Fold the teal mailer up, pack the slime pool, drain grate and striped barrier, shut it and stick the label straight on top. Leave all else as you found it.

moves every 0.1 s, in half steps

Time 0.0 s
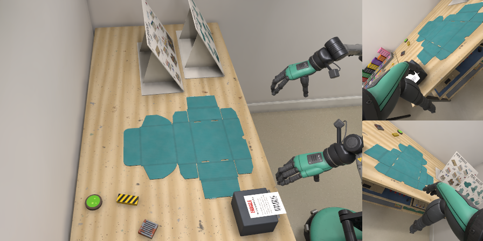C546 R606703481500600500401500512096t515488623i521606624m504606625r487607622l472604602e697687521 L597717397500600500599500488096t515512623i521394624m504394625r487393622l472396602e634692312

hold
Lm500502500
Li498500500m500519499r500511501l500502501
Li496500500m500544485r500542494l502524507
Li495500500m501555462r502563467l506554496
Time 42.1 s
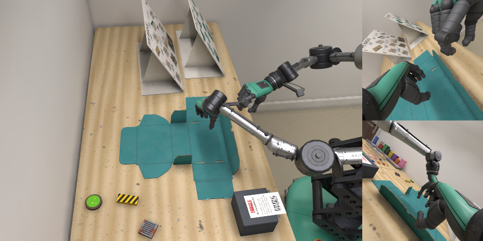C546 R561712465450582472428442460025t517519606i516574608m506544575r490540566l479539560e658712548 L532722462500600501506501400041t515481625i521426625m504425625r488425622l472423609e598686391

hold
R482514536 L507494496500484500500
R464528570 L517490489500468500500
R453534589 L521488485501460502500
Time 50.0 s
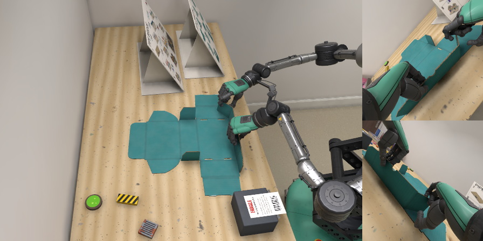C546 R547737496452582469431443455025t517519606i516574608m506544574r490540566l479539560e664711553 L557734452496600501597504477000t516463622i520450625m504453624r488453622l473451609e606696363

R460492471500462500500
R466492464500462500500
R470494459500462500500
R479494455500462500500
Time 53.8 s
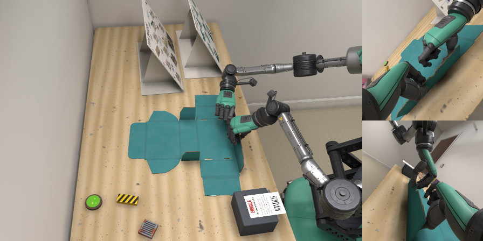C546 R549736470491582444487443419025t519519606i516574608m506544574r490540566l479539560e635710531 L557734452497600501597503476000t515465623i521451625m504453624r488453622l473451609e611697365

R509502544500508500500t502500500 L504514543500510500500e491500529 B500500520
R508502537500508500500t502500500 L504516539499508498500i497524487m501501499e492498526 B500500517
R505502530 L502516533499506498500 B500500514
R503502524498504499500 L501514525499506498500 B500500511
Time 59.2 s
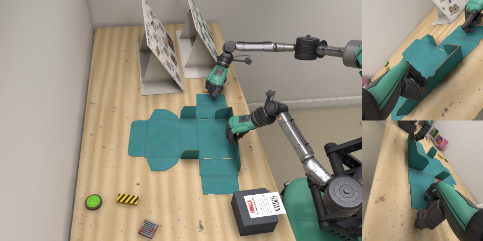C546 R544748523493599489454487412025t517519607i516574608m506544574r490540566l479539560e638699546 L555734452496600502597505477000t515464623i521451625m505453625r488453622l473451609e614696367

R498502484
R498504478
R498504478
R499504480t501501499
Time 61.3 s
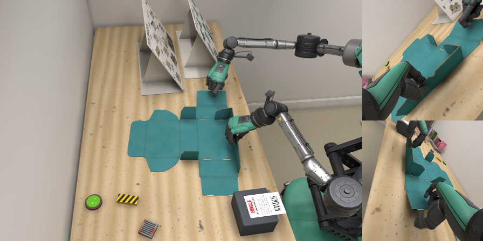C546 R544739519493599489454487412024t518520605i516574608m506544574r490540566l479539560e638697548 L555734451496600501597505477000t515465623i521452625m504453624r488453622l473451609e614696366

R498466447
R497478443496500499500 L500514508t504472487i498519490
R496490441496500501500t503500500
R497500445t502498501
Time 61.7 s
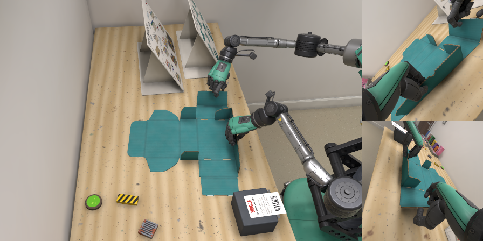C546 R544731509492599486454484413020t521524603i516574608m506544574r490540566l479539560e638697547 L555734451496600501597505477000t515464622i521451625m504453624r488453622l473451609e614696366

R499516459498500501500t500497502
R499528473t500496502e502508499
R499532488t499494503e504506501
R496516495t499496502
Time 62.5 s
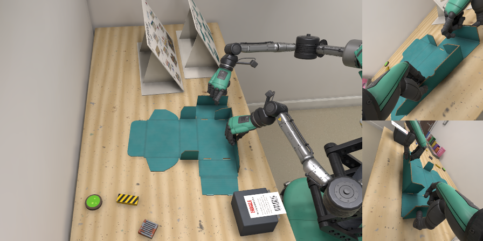C546 R544735502492599485454483413026t519518607i516574608m506544574r490540566l479539560e638698547 L555734452496600501597505477000t515464622i521450625m504453624r488453622l473451609e614696366

Rt499501500
Rt499501500
hold
Rt499500500i501497500
R497504503502502501500i501495500
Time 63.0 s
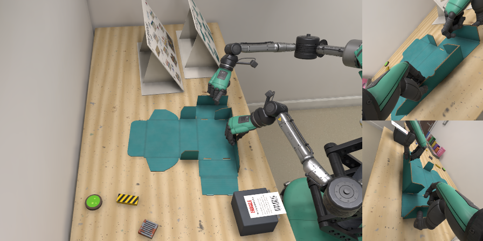C546 R544735502492599485454483413025t517518607i517573608m506544574r490540566l479539560e638698547 L555734452496600501597505477000t515464622i521450625m504453624r488453622l473451609e614696366

R496504507505502503500t499500500i501495500
R496504509505500503500i500495500
R498504509504500501500i500495500 Lt502473488i497521489
R498506509506500500500i500495500
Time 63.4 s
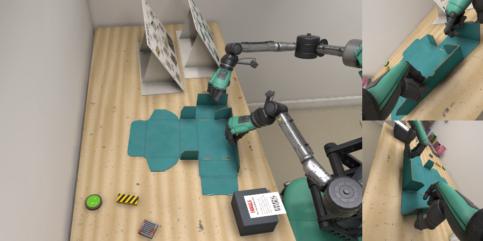C546 R544736504490599489454485413022t516518607i517566608m506544574r490540566l479539560e638698547 L555734452496600501597505477000t515464622i521451625m504453624r488453622l473451609e614696366

R496504509507500502500i501495500
R496504507507500502500i501495500
R496504509505502503500i501495500
R498504509505502503500i500495500
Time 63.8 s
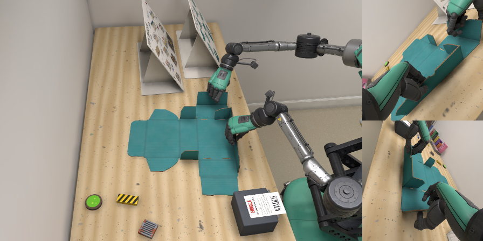C546 R543736506488599493453489412019t517518607i518561608m506544574r490540566l479539560e638698548 L555734452496600502597505477000t515464622i521451625m504453624r488453622l473451609e614696366

R498502509507500502500i500495500
R496504509507500502500i501495500
R496504509507500502500i501495500
R496504509504502501500i501495500
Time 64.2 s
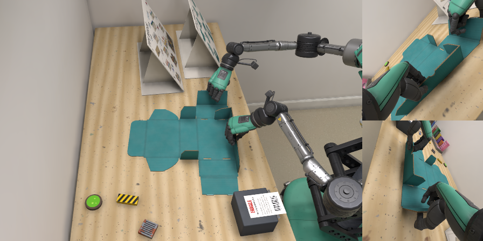C546 R543737507486599498453492412016t517518607i519555608m506544574r490540566l479539560e639697549 L555734452496600502597505477000t515464622i521451625m504453624r488453622l473451609e614696366

R496502509504502501500t500503499i500499499 Lt501473488
Rt500507499i500496497m500500498r500500499l500500498
Rt500512497i501493494m500500497r500500497l500500497
Rt501514496i502490493m500500497
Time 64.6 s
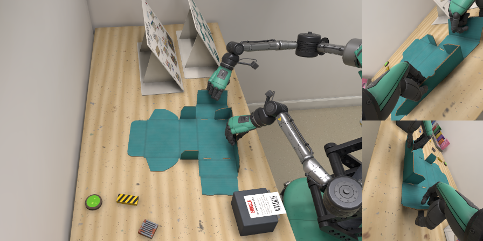C546 R543737509486599500453493412005t517526606i520549604m506544572r490540564l479539557e639697549 L555734452495600502597505477000t515464622i521451625m504453624r488453622l473451609e614696366

R499500498502498499500i502493495m500500497r500500497l501500497
R498494494504496499500t501512496i501491497m500500497r500500497
R497488490506496498500t502512495i502490497l501501498
R497484488508494500500t502512494i502489495m500500497r500500497l500500498
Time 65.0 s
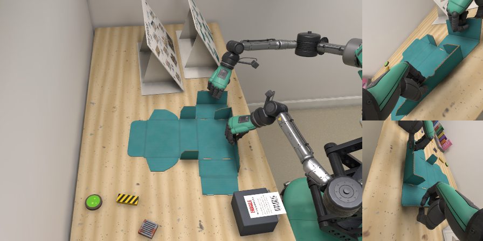C546 R543735508486599503455496411000t516531608i520546605m506545570r490540561l479540555e638696548 L555734452495600501597505477000t515464622i521451625m504453624r488453622l473451609e614696366

R496480485510494499500t502512492i502489493m500500497l500500498 Lt500474488i497522488
R496468472516490498500i503489491m500500497r500501497l500500498
R497460457522486498500m500500497l500501498
R495458443526492497500
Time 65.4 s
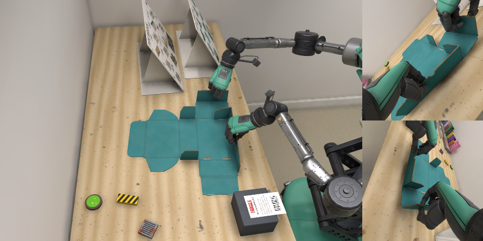C546 R543728502486598515462509408000t516531609i520546606m506547567r490541557l479540552e634693546 L555734452495600501597505477000t515464622i521451625m504453624r488453622l473451609e614696366

R495464435524500496500
R495474429523504494500t503512490m500499498r500501499l500501499
R496484426523506494500e460474453
R494494427521506494500e458476447
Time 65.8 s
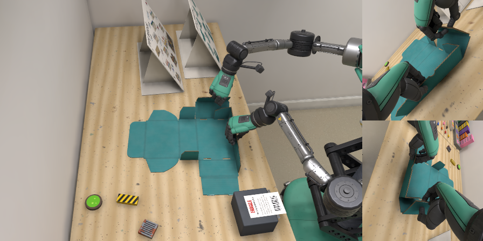C546 R543723489491594532461527412001t515531609i520548607m506546565r490542556l478542551e626687537 L555734452495600502597505477000t515464622i521451625m504453624r488453622l473451609e614696366

R494504431521506494500i503487489m500499498r499501499e461482442
R495514437519506493500e465490441
R494518448515504494500
R494520464511504495500
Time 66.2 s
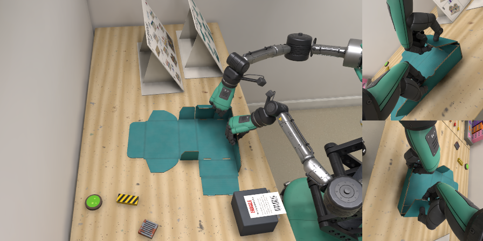C546 R544723477497589545461540417001t514532609i520549608m506546563r490542556l478542551e619684526 L555734452495600502597505477000t515464622i521450625m504454624r488453622l473451609e614696366

R494520479
R492514488501502498500
R493510491t506511491i504485486m500499499r500501500
R494508493498502501500 Lt499473488i498523488m501504498
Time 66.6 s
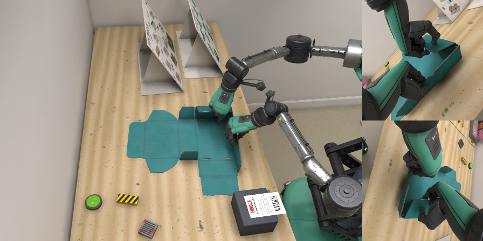C546 R543725476498588547461543419001t514532609i519550609m506546563r490543556l478542551e617684522 L555734452495600502597505477000t515464623i521451625m504454623r488453622l473451609e614696366

hold
hold
hold
hold
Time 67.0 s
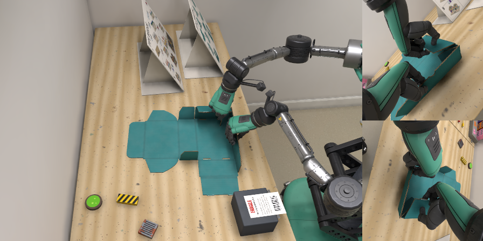C546 R543725476498588547460543419001t514532609i519550609m506546563r490543556l478542551e617684522 L555734452495600502597505477000t515464623i520451625m504453624r488453622l473451609e614696366

hold
hold
Rt507510492i504484485
R495504504492500502500t505507496i503489491
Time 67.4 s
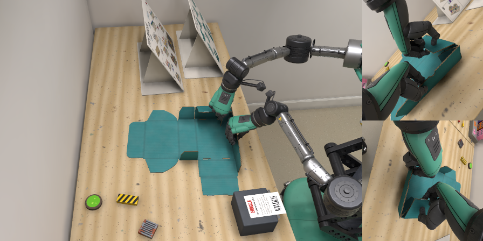C546 R543725476498588547460543419001t514532609i519550609m506546563r490543556l478542551e617684522 L555734452495600502597505477000t515464623i520451625m504453624r488453622l473451609e614696366

R496492524481498505500t501502499i500497498
R497484549469496508500t500499500i500501500
R497484565466494511500t500498500
R499490571464494512500t500497500i500502501
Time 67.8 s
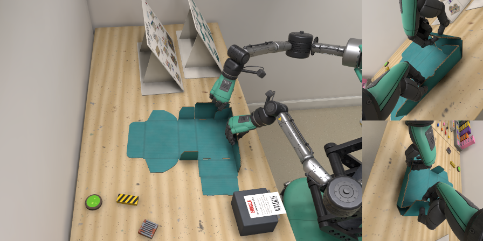C546 R543721485490595529461523411003t514530609i519550609m506545562r490543556l478542551e623686533 L555734452495600502597505477000t515464623i520451625m504453624r488453622l473451609e614696366

R501496570466494511500t500497500i500503501
R501504570466492511500t501494499i499509500m500500503r500499502l500499501
R500512568466492511500t501491499i498516499m500498507r500500504l500499503
R498508563469494508500t501489500i498518498m500498507r500499503
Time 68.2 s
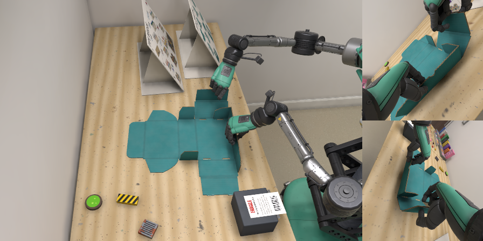C546 R543722498480598505465498406016t514522608i518563609m506544567r490542559l478541553e633692545 L555734452495600502597505477000t515464623i520451625m504453624r488453622l473451609e614696366

R499484535483496505500t500493499m500499507r500498506l501498506
R498458509t501498498i499506499m500500505r500498505l501500503e500480506
R496444495t501502498r500499505l500500503 Lt499474488i498523487m500503498
R497450497t502504499r500500502l500500502
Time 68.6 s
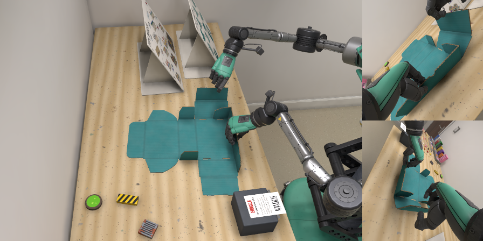C546 R543713500479598500467492406024t516519606i517572608m506543573r490540565l478540557e635690547 L555734452495600502597505477000t515464623i521451625m504453624r488453622l473451609e614696366

R498472499m500500501r500500502
R498490501
Rt500501500l501500501
hold
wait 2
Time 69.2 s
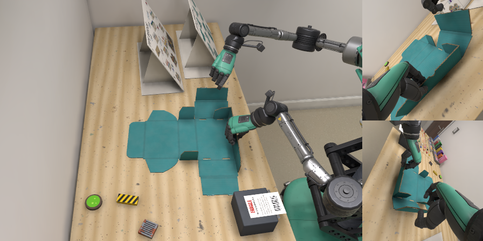C546 R543710500479598500466493406021t516522606i517572608m506543574r490540566l479539559e634688547 L555734452495600502597505477000t515464623i521451625m504454623r488453622l473451609e614696366

R498504501
hold
hold
R497502503
hold
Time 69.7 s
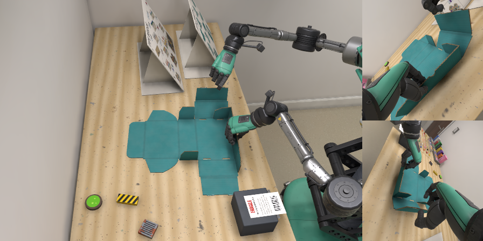C546 R542711500479598500466493406021t516522606i517572608m506543574r490540566l479539559e634688547 L555734452495600502597505477000t515464623i521451625m504453623r488453622l473451609e614696366

Lt498477491i498521489m501503499
L500508500t499489497i499510496m500501500
L498504501500500500500t500501500i500499500m499500500
L498502501m500499500r500499500l500499500
R500500500 L498502501t500501500i500498500m500498500r500498500l500498500
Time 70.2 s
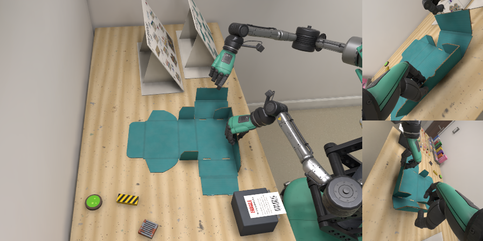C546 R542711501479598500466493406021t516522606i517572608m506543574r490540566l479539559e634689547 L555734452496600502597505477001t515467623i521450625m504453624r488453622l473451609e614696366

Lt500501500i500498500m500497500r500497500l500497500
Lt500503500i500496500m500496500r500495500l500495500
L500478500t500510500i500485501m500485501r500488500l500485501
L500450500t500513500i500485500m500487500r500483501l500486500
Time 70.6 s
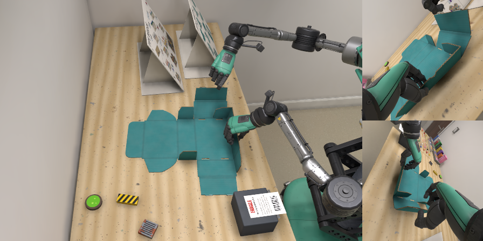C546 R542711501479598500466493406021t516522606i517572608m506543574r490540566l479539559e634688547 L555733452496600502597505477011t515471623i521444626m504447624r488446622l472444609e614696367

L500432500t500509501i500488500m500487501r500488500l500491500
L500434500m500492501r500491500l500493499
L500450500t500499501l500494500
L500468500t500497500
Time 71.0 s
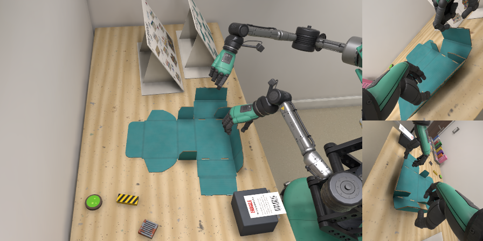C546 R542711501479598500466493406021t516522606i517572608m506543574r490540566l479539559e634688547 L555720452495600502597505477033t515480624i521432626m504433625r488432622l472431609e612691367

L499484498t500496500l500498500e496486501
L500490500t500496500
hold
L500500500
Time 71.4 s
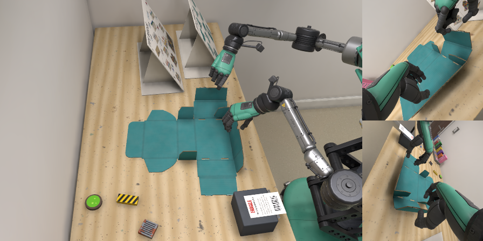C546 R542711500479598500466493406021t516522606i517572608m506543574r490540566l479539559e634688547 L555718452495600502597505477028t515475624i521432626m504432625r488431622l472429609e612689367

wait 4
Li500499500
Lt500506501i500492501m500505497r500502499
Lt500518502i498480502m501518483r501516490l502509498
Lt500528501i495471500m502524463r502529470l506526485
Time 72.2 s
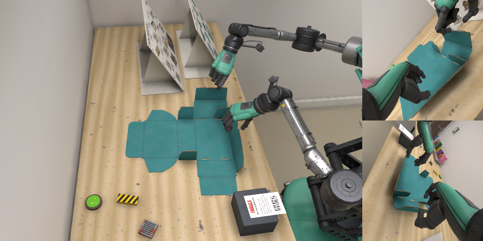C546 R542711500479598500466493406021t516522606i517572608m506543574r490540566l479539559e634688547 L555718452495600502597505477035t515481626i521423627m504440620r488436619l473431609e612689367

Lt501529498i495473497m502518460r502526457l507531466
Lt500521496i496483496m501504472r501510460l504521458
Lm501501487r501501475l501506470
Lm500500494r500499492l500499484
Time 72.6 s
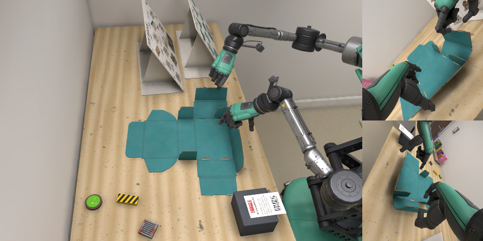C546 R542711501479598500466493406021t516522606i517572608m506543574r490540566l479539559e634688547 L555718452495600502597505477070t515511623i515395624m506456579r490460571l479462566e612689367

Lm500500496r500500498
Lr500500498
Ll500500499
hold
Ri500500501
Rt501497506i499505508 Lr500499499
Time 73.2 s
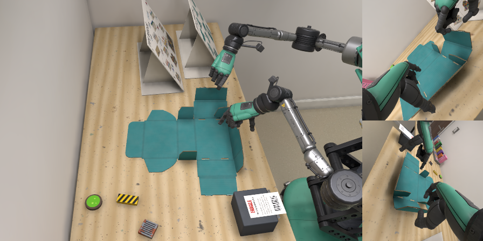C546 R542711500479598500466493406021t516522606i517572608m506543574r490540566l479539559e634688547 L555718452495600502597505477072t515512623i515395624m506456575r490460567l479461560e612689367

Rt501487515i498516516
Rt501476517i498527515
Rt498472510i500526506
Rt499480503
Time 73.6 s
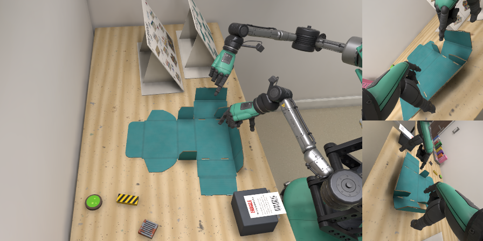C546 R542711500479598500466493406063t516494624i515603625m506543574r490540566l479539559e634688547 L555718452495600502597505477072t515512623i515395624m506456575r490460566l479461560e612689367

Rt498491499
Rt499496499
hold
hold
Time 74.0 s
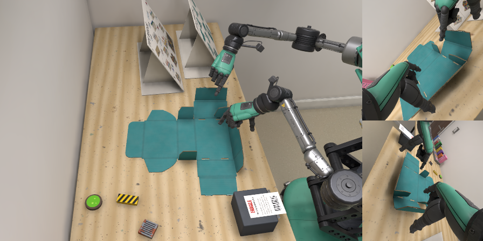C546 R542711500479598500466493406069t515488623i515601625m506543574r490540566l479539559e634689547 L555718452495600502597505477072t515512623i515395624m506456575r490460566l479461560e612689367

hold
hold
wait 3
R497476466502502501500 L483500476497514503500t500492502i500507502
R496454431507502502500 L465502449491528507500t500486502i500513502
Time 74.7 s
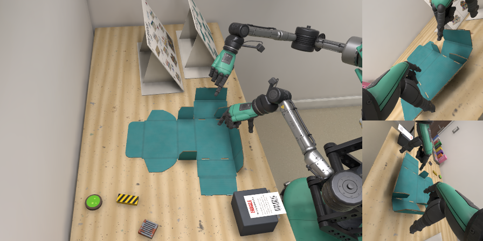C546 R542708497478598501466493406070t515488623i515601625m506543574r490540566l479539559e633688546 L552718449494600500595506471066t515509624i515399625m506456575r490460566l479461560e612689366

R495448406509500502500 L457502433490536509500t500483501i500516501
R494462402509500502500 L459502434492536508500t500488500i500512500
R494488402507500502500 L460500438492536508500t500490500i500510500
R494510404504500501500e469492457 L458502439490536509500t500488500i500512500
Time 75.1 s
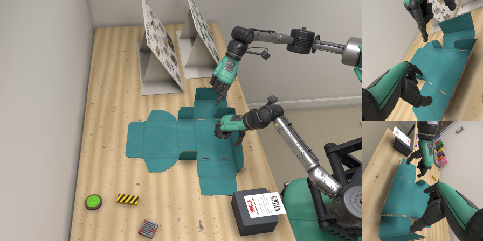C546 R541703476478597506466499406070t515488623i515601625m506543574r490540566l479539559e625685537 L543718436487599496584508446041t515492624i515416626m506456575r490460566l479461560e616689356

R497528405504500501500 L458502437490536509500t500487500i500511500
R495538408 L458502437492536508500t500497500i500502500
R497544407502498501500 L458500437492536508500t501486498i501513498m500500498r500500498l500500498
R496544410502500501500 L458502437490534509500t500499500i500504500m500500499r500501500l501500500
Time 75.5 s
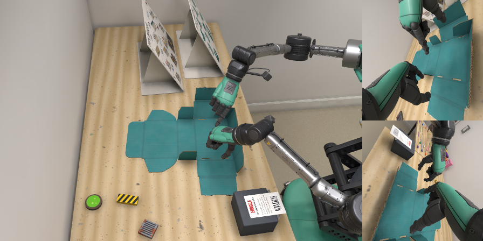C546 R540711457478597509466501406070t515488623i515601625m506543574r490540566l479539559e620686527 L534719423480598493567509426022t515479624i516428625m506456574r490460565l478461559e619688350

R496542410503500503500 L460502436490534509500t500498500
R496542410503500503500 L460502436490536509500m500500501r500500501l500500501
R496538418 L460502436490536509500
R498532432502500501500 L460502438490536509500
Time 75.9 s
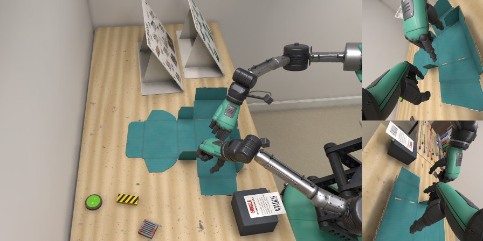C546 R539719439477597511466503406070t515488623i515601625m506543574r490540566l479539559e616688515 L525719409472596493546507412024t515480624i515427626m506456574r490460566l479461560e619688349

R497522453e490498465 L464502446489532507500
R498512469 L469500455491528507500
R500504485 L479500468493520506500
R502502493 L486498479495512504500
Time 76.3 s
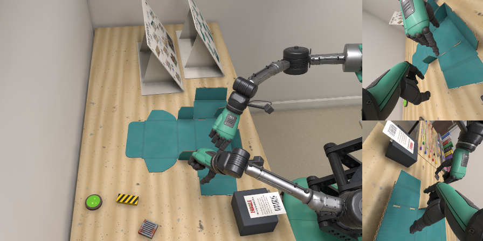C546 R539722433477597512466503406070t515488623i515601625m506543574r490540566l479539559e614688509 L519719401467594493530504405024t515480624i515427626m506456574r490460566l478461560e617687352

L495500489496506501500
R500500500 L497500497
L499500498
hold
hold
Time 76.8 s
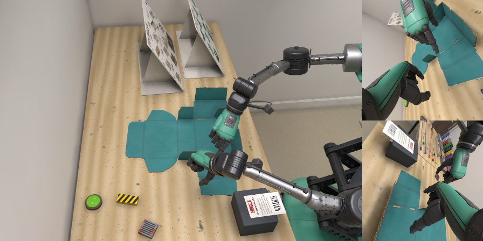C546 R539722433477597511466503406070t515488623i515601625m506543574r490540566l479539559e614688509 L519719400467594493528503404024t515480624i515427626m506456574r490460566l478461560e617687353

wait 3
R502498501
R504496501
hold
hold
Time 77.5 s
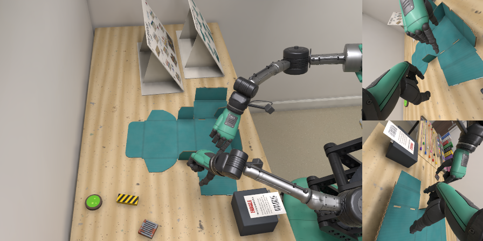C546 R539722433477597511466503406070t515488623i515601625m506543574r490540566l479539559e614688510 L519719400467594493528503404024t515480624i515427626m506456574r490460566l478461560e617687353

hold
B500500495
B499501481
B499502463
B499503449
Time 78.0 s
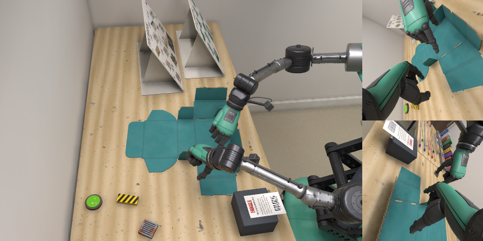C546 R539722441478597513461503408070t515488623i515601625m506543574r490540566l479539559e618688513 L517719408466594495523503403024t515480624i515427626m506456574r490460566l478461560e613687357

B499503445
B499502451
B499502466
B499501485
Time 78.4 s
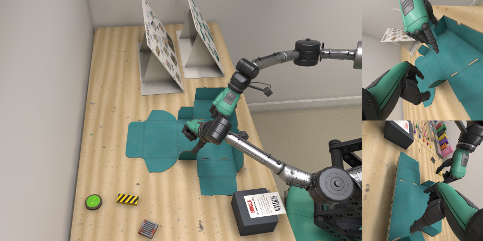C546 R541722463479597515449503414070t515488623i515601625m506543574r490540566l479539559e629688523 L515719434466594499509502400024t515480624i515427626m506456574r490460566l478461560e602687369

hold
hold
hold
hold
